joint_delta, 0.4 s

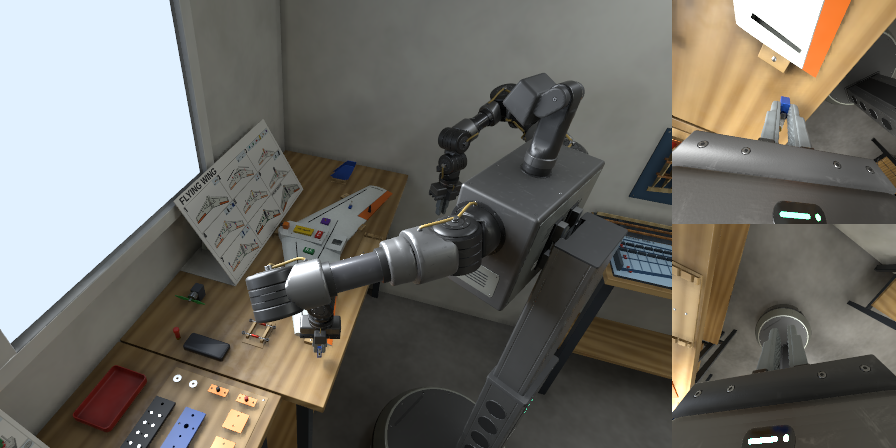R joints 95 43 -118 126 -68 -12 11, 402 -285 171, 0 0 -100, -37 -93 0, 12. L joints 75 62 -122 120 -51 -27 -83, 324 395 53, 1 0 -100, -69 -73 0, 12. Torso joints 915. Base. Camera -220 922 1116, 54 -56 -62, -70 -72 4

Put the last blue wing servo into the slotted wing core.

R501500500501499501502500 L573382526465417579555488 B500500500
